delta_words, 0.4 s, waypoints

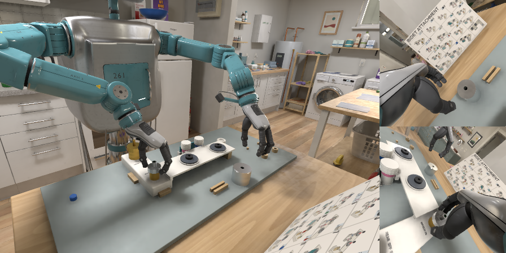R -87 348 516, 1 100 -2, 92 -2 -38, 44, tips 15 17 125, 24 76 126, 6 76 125. L 218 310 588, 1 100 -2, -50 2 86, 52, tips 15 -13 125, 24 -80 126, 6 -80 125. Base. Camera 436, 2 39 92, 100 -5 0

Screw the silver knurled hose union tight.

R right 1 near 1 ccw 28 close 1t500500500i500500500m500500500 L right 0 open 1t500500500i500500500m500500500 B500500500
